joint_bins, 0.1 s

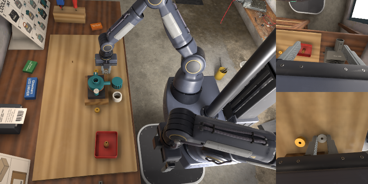R joints 20 38 3 100 -33 40 -83, 460 -329 27, 0 1 -100, -100 -1 0, 23. L joints -27 -9 -8 115 -20 81 23, 296 217 299, 0 0 -100, 0 100 0, 110. Torso joints 514. Base. Camera 491 411 1013, -17 -51 -84, -99 12 12

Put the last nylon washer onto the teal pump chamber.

127 125 129 128 129 131 128 0 128 128 128 128 128 128 128 255 128 128 128 128
